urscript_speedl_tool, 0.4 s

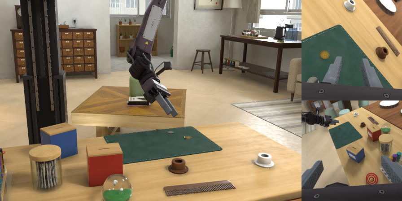R -532 121 879, 90 43 6, -1 16 -99, 110. L 72 321 1037, 51 58 -63, -47 -42 -78, 37. Base. Camera 419, 0 26 96, 100 -1 0

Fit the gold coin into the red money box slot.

speedl(in_tool([0.000, 0.000, 0.000, 0.00, 0.00, 0.00]), a=5) # right
rq_move(0) # right
speedl(in_tool([0.014, -0.117, 0.082, -0.01, 0.00, 1.17]), a=5) # left
rq_move(169) # left
set_base([0.000, 0.000, 0.000])
